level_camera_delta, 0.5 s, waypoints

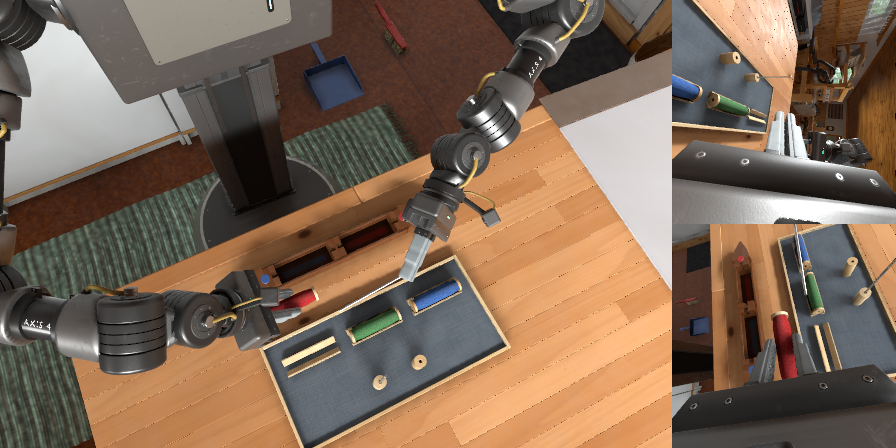R -77 807 187, 57 77 27, 43 0 -90, 24. L 119 763 227, -41 32 -86, -41 -90 -14, 3. Base. Camera 935, 0 93 38, 100 0 0

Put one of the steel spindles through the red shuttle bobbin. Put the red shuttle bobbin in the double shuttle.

R500500500500500500476 L492509539486496537497 B500500500
